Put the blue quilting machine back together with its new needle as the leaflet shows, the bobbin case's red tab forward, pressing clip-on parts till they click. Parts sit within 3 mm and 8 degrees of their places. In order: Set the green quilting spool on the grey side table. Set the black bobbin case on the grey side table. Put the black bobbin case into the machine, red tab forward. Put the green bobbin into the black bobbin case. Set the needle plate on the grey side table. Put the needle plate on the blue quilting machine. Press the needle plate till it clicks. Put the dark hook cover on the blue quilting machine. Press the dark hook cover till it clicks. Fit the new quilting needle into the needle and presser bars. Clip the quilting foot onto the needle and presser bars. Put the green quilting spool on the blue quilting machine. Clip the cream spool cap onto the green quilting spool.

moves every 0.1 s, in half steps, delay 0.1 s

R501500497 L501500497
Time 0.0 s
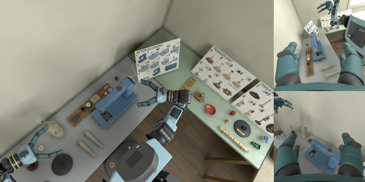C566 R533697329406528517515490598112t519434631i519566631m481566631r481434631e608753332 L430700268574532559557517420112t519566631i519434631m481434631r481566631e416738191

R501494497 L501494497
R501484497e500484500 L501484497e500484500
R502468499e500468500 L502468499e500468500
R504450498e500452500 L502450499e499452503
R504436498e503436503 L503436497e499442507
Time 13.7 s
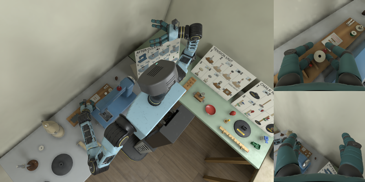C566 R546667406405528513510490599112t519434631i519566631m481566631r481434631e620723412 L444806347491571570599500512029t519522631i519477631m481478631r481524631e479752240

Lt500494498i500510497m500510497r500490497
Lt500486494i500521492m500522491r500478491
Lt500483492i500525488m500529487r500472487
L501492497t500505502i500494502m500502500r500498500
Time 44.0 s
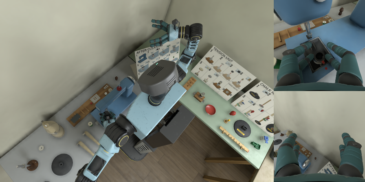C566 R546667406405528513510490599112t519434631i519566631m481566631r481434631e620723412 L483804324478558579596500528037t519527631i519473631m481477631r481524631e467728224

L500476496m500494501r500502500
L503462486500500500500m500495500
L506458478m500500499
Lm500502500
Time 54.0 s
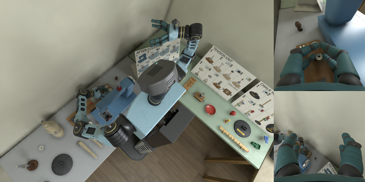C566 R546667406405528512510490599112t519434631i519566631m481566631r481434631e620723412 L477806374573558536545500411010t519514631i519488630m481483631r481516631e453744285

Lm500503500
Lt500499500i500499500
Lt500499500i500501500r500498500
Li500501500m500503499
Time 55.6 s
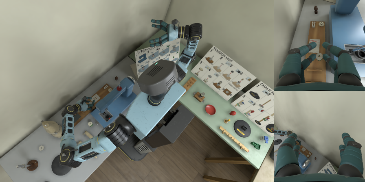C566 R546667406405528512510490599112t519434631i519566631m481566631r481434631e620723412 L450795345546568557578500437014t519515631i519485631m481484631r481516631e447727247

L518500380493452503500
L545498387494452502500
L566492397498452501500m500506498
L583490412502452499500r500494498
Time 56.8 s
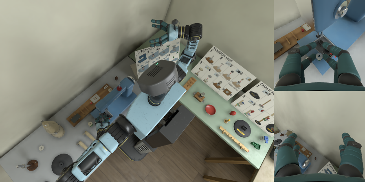C566 R546667406405528513510490599112t519434631i519566631m481566631r481434631e620723412 L478796317488563577599500515014t519515631i519485631m481484631r481516631e455713227

L537522532512474502500
L522512521
hold
hold
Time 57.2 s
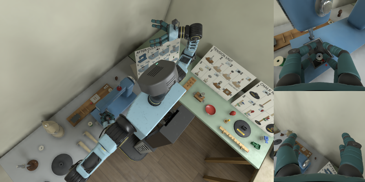C566 R546667406405528513510490599112t519434631i519566631m481566631r481434631e620723412 L483799322477558579596500528014t519515631i519485631m481484631r481516631e458723228

Lm500507498
hold
hold
Lr500492497
hold
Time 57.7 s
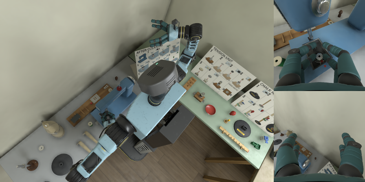C566 R546667406405528513510490599112t519434631i519566631m481566631r481434631e620723412 L483799322477558578596500528014t519515631i519485631m481484631r481516631e459724229

hold
Lm500508498
hold
L497506503
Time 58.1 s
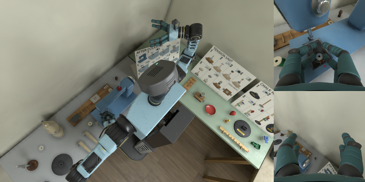C566 R546667406405528513510490599112t519434631i519566631m481566631r481434631e620723412 L483799322477558578596500528014t519515631i519485631m481484631r481516631e459724229

L494512511
L492518512
L495518509
L497514503m500509497
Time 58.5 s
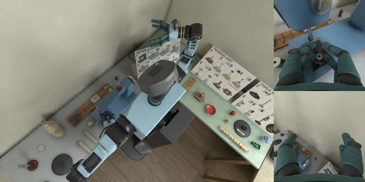C566 R546667406405528513510490599112t519434631i519566631m481566631r481434631e620723412 L483801323477558578596500528014t519515631i519485631m481484632r481516631e459726229

L500508500
Lr500492498
hold
hold
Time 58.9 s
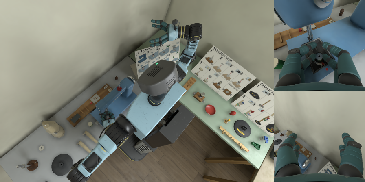C566 R546667406405528513510490599112t519434631i519566631m481566631r481434631e620723412 L482803324477557578596500528014t519515631i519485631m481484632r481516631e459727230

Lt500501500i500499500r500492497
Lt500506500i500494500m500503497r500498497
Lm500502497r500499497
Lm500501497r500500498
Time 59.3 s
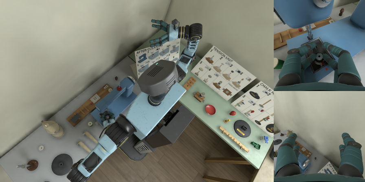C566 R546667406405528513510490599112t519434631i519566631m481566631r481434631e620723412 L482803324477558578596500528019t519518631i519482631m481484631r481516631e459727230

Lm500500498r500500499
Lm500499499r500500499
Lm500498500r500501500
Lr500501500
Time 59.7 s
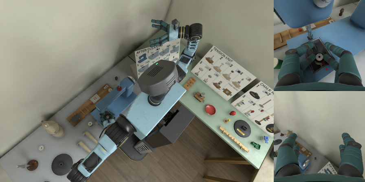C566 R546667406405528513510490599112t519434631i519566631m481566631r481434631e620723412 L482803324477558578596500528026t519521631i519479631m481483629r481518629e459727230

Lm500497501r500502501
Lm500497502r500503501
hold
Lr500502501
hold
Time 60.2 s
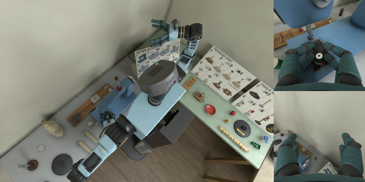C566 R546667406405528513510490599112t519434631i519566631m481566631r481434631e620723412 L482803324477558578596500528026t519521631i519479631m481479631r481521631e459727230

L502498499
L502488499
L501474497
L503462486
L506458478
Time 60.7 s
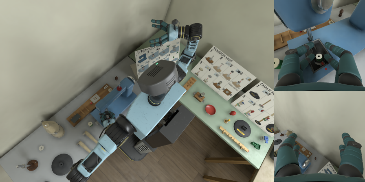C566 R546667406405528513510490599112t519434631i519566631m481566631r481434631e620723412 L483800324477558578596500528026t519521631i519479631m481479631r481521631e459726230

L507468480
L504482488
hold
hold
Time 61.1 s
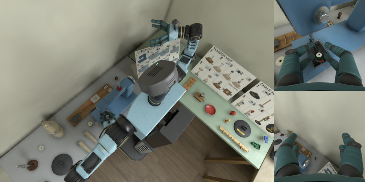C566 R546667405405528513510490599112t519434631i519566631m481566631r481434631e620723412 L483796321477558578596500528026t519521631i519479631m481479631r481521631e458721228

hold
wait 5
L499510509t500495500i500505500m500505500r500495500
L496518517
L496520517t500495500m500505500
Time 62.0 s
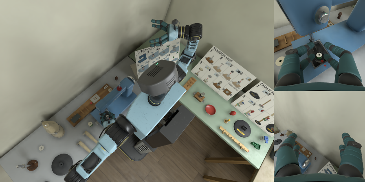C566 R546667406405528513510490599112t519434631i519566631m481566631r481434631e620723412 L483796322477558578596500529022t519519631i519481631m481481631r481519631e458721228

L497514510t500495500i500505500m500505500r500495500
L501510502t500495500i500505500m500505500r500495500
L502508499t500495500i500505500m500505500
L501508497t500495500i500505500m500505500r500495500
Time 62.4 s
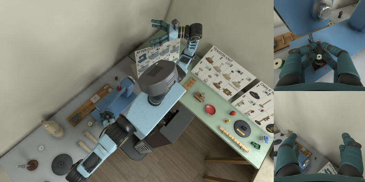C566 R546667406405528513510490599112t519434631i519566631m481566631r481434631e620723412 L483799324477557578596500528010t519513631i519487631m481487631r481514631e459724229

L501508497t500495500i500505500m500505500r500495500
L499508498t500495500i500505500m500505500r500495500
L500508500t500495500i500505500m500505500r500495500
L500506500i500505500m500505500r500495500
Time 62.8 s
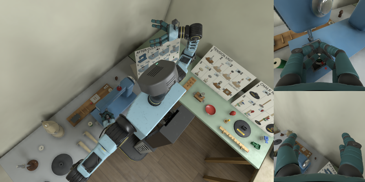C566 R546667406405528513510490599112t519434631i519566631m481566631r481434631e620723412 L483800324477558578596500528000t519507631i519492631m481492631r481509631e459725229

L500506500t500496498i500506498m500506498r500494498
L501508497t500492496i500512495m500511495r500489495
Lt500495498i500507497m500506497r500494497
L501498497r500495498
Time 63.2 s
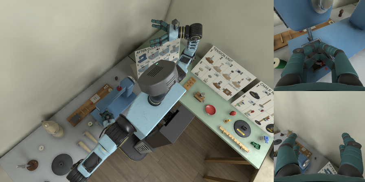C566 R546667406405528513510490599112t519434631i519566631m481566631r481434631e620723412 L483801324477557578596500528000t519505631i519493631m481494631r481506631e459726229

L501484497
L504470488t500496498i500506497m500505498
L506462478i500505497
L507468480r500495498
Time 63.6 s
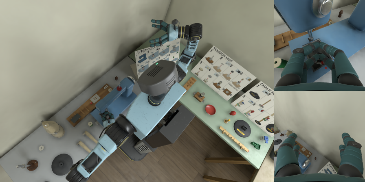C566 R546667406405528513510490599112t519434631i519566631m481566631r481434631e620723412 L483799323477558578596500528000t519505631i519493631m481494631r481507631e459725229

Lr500496498
Lt500497499m500504498
hold
Li500505498
hold
Lt500497498
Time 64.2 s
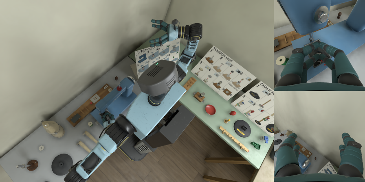C566 R546667406405528513510490599112t519434631i519566631m481566631r481434631e620723412 L484796321477558578596500528000t519505631i519493631m481494631r481507631e458721228

Lt500498498
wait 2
Li500504498
Lt500500501i500502499m500501499r500499499
Lt500512504i500488504m500487504r500513504
Lt500532506i500467506m500468506r500528505
Lt500549503i500453504m500446502r500551503
Lt500548497i500451497m500457499r500542499
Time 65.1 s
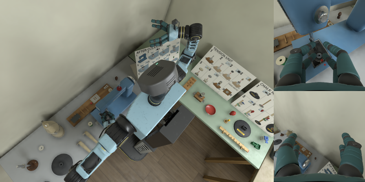C566 R546667406405528513510490599112t519434631i519566631m481566631r481434631e620723412 L484796321477558578596500528050t519534637i519468637m481468637r481530636e458721228

Lt500531495i500465494m500465494r500536495
Lt500516495
hold
Lr500505498
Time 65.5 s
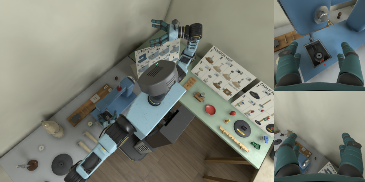C566 R546667406405528513510490599112t519434631i519566631m481566631r481434631e620723412 L484796321477558578596500528112t519565632i519435632m481436632r481563632e458721228

L491502495500504500500t500490499i500510499m500509499r500491499
L474504489496512500500t500487500i500512500m500512500r500489500
L450508484491522499500i500511500r500489500
L425512481487530499500t500489499i500511499m500510499r500490499
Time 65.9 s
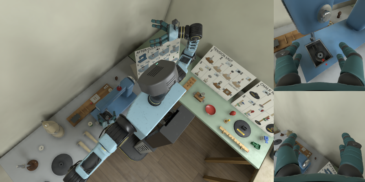C566 R546667406405528513510490599112t519434631i519566631m481566631r481434631e620723412 L482796320479558579597500525097t519556631i519443631m481443632r481557632e457719227

L408514481484538498500t500488498i500511499m500510499r500490499
L399512489484542498500t500488494i500511497m500511498r500490498
L394510500484544498500t500485486i500512488m500512490r500489490
L394508515485544500500t500494491i500511488m500514486r500486486
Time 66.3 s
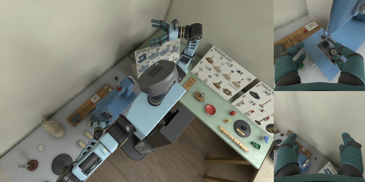C566 R546667406405528513510490599112t519434631i519566631m481566631r481434631e620723412 L466799318498565576600500502066t519540625i519457628m481456629r481544629e453706227

L397504533487544501500t500495492i500506491m500506491r500494491e494518511
L404500550492546501500t500498496i500506493m500505492r500495492e496550517
L415498563494546500500t500498499i500503500m500502501r500498501
L428498579496546502500t500491497i500513497m500513497r500487497
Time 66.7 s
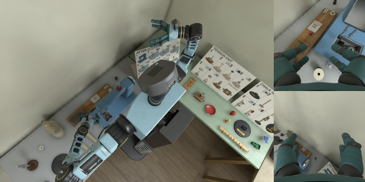C566 R546667406405528513510490599112t519434631i519566631m481566631r481434631e620723412 L452800324515569571598500480053t519534617i519465618m481465619r481536619e452709229

L450500596496546502500t500497499i500504499m500504499r500496499
L475506609498546501500t500493497i500510496m500510496r500490496
L500514617498544501500t500504500i500495499m500495498r500504498
L524524618498542501500m500495499
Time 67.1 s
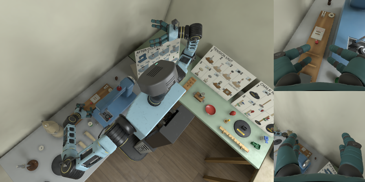C566 R546667405405528513510490599112t519434631i519566631m481566631r481434631e620723412 L445800339532570564589500455039t519528615i519473616m481473617r481527617e451725238

L542532613499540503500
L555536603499536503500
L558538589499530503500
L555534571499524503500r500501500
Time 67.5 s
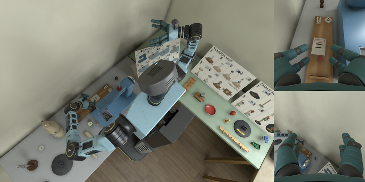C566 R546667406405528513510490599112t519434631i519566631m481566631r481434631e620723412 L451805357545570555577500437049t519533616i519467617m481467616r481532616e450739257

L542528550501516502500
L526516526
hold
hold
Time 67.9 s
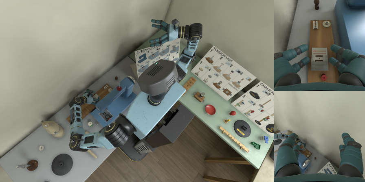C566 R546667406405528513510490599112t519434631i519566631m481566631r481434631e620723412 L457810365550570551571500430050t519533616i519467617m481467616r481533616e452744268

L501500497
hold
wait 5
L499512498498500501500
L498524496
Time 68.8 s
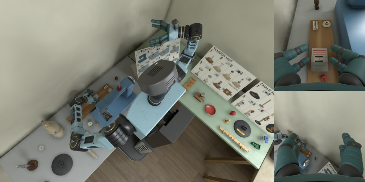C566 R546667406405528513510490599112t519434631i519566631m481566631r481434631e620723412 L458810365550570551571500430050t519533616i519467617m481467616r481533616e452744269

L498528496
L500524496
L501514497
hold
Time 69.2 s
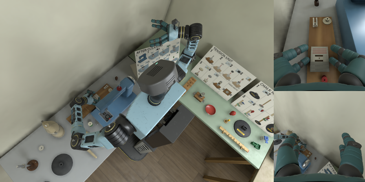C566 R546667406405528513510490599112t519434631i519566631m481566631r481434631e620723412 L457814365550571550571500430050t519533616i519467617m481467616r481533616e453745270

hold
hold
hold
L499506498t500490493i500510492m500510493r500490493
L499508498t500498499i500503499m500503499r500497499
